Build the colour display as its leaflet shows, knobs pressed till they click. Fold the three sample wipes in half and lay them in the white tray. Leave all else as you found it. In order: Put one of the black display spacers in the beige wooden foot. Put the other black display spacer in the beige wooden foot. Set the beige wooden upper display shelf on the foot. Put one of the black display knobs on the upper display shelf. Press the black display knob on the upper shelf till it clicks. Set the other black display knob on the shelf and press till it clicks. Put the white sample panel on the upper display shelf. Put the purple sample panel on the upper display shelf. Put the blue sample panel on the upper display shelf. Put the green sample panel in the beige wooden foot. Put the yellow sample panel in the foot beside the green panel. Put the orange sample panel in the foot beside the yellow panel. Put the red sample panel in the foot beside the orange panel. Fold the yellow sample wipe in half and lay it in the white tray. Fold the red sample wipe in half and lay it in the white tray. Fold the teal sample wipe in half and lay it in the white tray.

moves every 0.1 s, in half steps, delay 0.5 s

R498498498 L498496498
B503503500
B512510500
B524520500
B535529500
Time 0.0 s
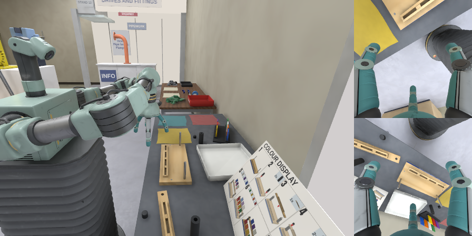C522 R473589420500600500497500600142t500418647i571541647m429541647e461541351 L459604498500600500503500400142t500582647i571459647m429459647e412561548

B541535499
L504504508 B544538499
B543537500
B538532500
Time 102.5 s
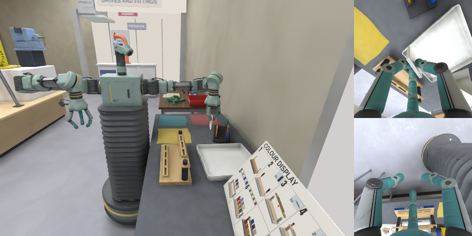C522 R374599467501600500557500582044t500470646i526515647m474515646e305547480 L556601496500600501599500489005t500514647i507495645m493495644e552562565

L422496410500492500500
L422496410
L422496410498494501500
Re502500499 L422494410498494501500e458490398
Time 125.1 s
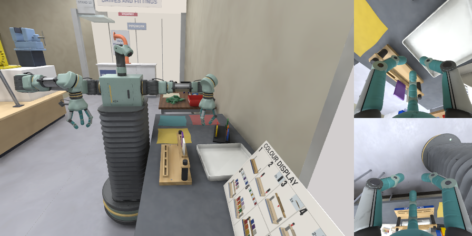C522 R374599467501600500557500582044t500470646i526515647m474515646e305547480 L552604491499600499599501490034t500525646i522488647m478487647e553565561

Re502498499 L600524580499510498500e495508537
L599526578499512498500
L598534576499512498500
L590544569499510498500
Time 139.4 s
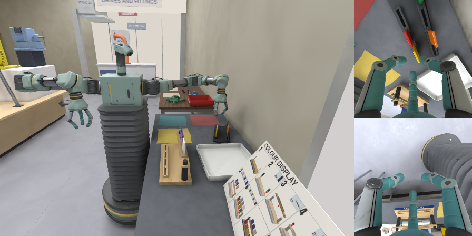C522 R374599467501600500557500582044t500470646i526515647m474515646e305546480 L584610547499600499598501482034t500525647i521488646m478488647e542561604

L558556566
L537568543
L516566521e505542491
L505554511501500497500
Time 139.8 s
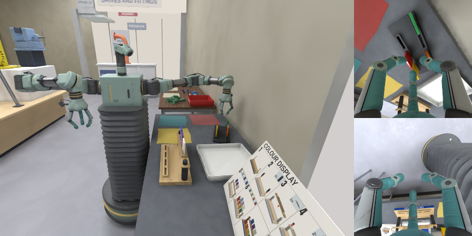C522 R374600467501600500557500582044t500470646i526515647m474515646e305546480 L598614562499600500597501477034t500525647i521488646m478488647e542560604

L500534504
hold
hold
hold
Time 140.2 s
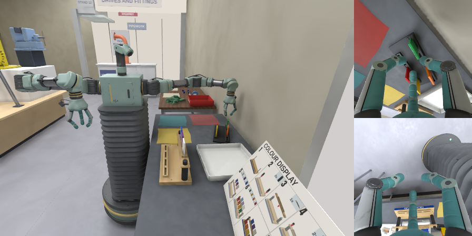C522 R374599467501600500557500582044t500470646i526515647m474515646e305546480 L609622574498600499597501474034t500525647i521488646m478488647e544562600

hold
L496502502
L498508501
L498516501499500498500
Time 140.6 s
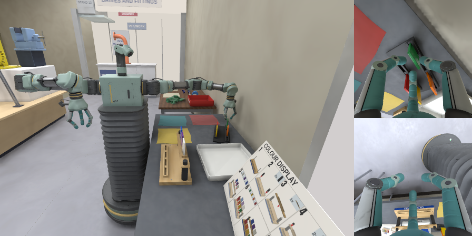C522 R374599467501600500557500582044t500470646i526515647m474515646e305546480 L610629575499600500597501474034t500525647i521488646m478488647e544567599

L498522501
L498526501
L496526502
L498520501
L498514501
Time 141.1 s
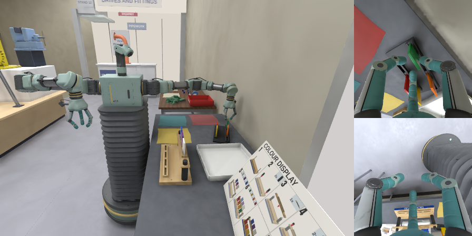C522 R374599467501600500557500582044t500470646i526515647m474515646e305546480 L610630575499600500597501474034t500525647i521488646m478488647e544567599

L498508501
hold
hold
hold
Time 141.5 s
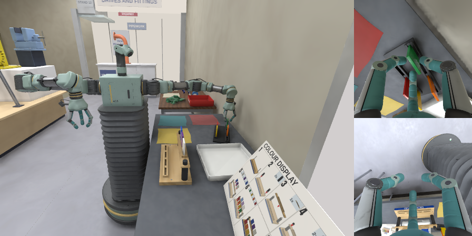C522 R374599467501600500557500582044t500470646i526515647m474515646e305546480 L610635575500600500597500474034t500525647i521488646m478488647e544570600

hold
Lt500491500i493504500m507504500
Lt500488500i490506500m510506500
Lt500488500i490506500m511506500
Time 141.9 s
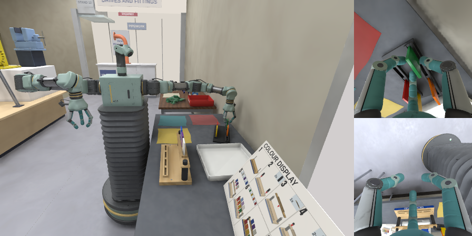C522 R374600467501600500557500582044t500470646i526515647m474515646e305546480 L610637574500600500597500474034t500525647i521488646m478488647e544571599

Lt500497499i496502499m504502499
Lt500494497i492504496m508505496
Lt500489494i488507492m512508492
Lt500488494i488508492m512508492
Lt500488494i492508495m509508494
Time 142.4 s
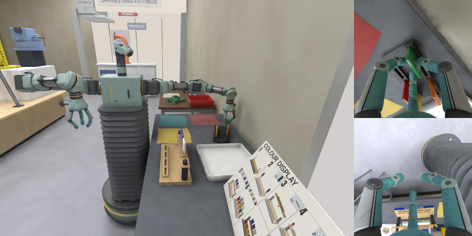C522 R374600467501600500557500582044t500470646i526515647m474515646e305546480 L610637574500600500597500474021t500518647i517491647m483490647e544571599

Lt500488494i494508496m507508495
Li495508496m506508496
hold
hold
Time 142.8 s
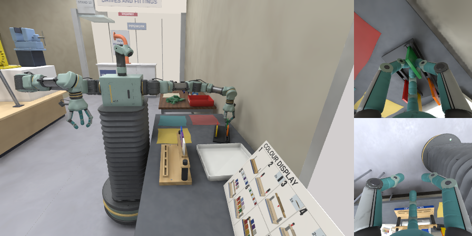C522 R374599467501600500557500582044t500470646i526515647m474515646e305546480 L610637574500600500597500474007t500513646i508493644m491493645e544571599

Li495509496m505509495
hold
hold
Li496509496
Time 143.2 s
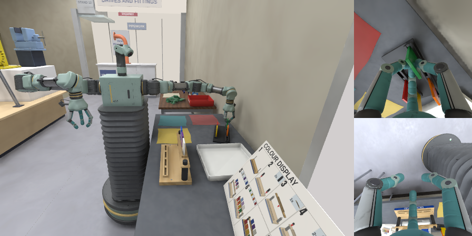C522 R374599467501600500557500582044t500470646i526515647m474515646e305546480 L610637574500600500597500474005t500513646i507494644m493494644e544571599

hold
Li497509496m504509496
hold
hold
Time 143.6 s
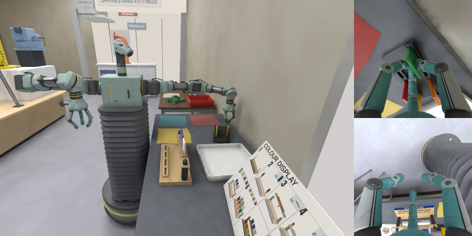C522 R374599467501600500557500582044t500470646i526515647m474515646e305546480 L610637574500600500597500474005t500513646i507494644m493494644e544571599

L497488503
L497480503
L497470503t500487493i498510497m503510496
L496458502
L498430501e502472499
L498400501
L495380498t500486493i499509497m502510497
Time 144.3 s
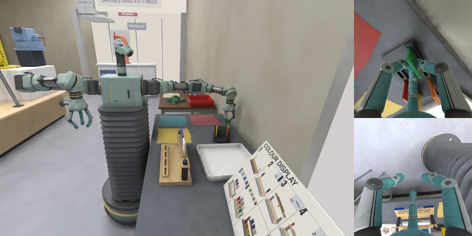C522 R374600467501600500557500582044t500470646i526515647m474515646e305546480 L610636575500600500597500474005t500513646i507495644m493495644e544571599

L490374492
L472386471
L453404449500498500500
L434432427500496500500e491474513
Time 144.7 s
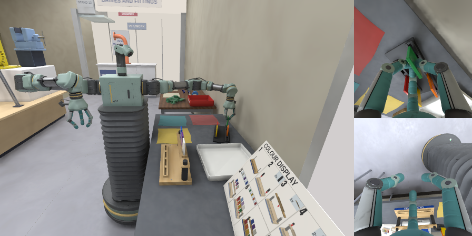C522 R374599467501600500557500582044t500470646i526515647m474515646e305546480 L610627575500600500597500474005t500514646i507495644m492495644e544566600

L422454415500494500500e492490512
L416468406498494501500e498504505
L413472405498494501500
L413474403501494502500
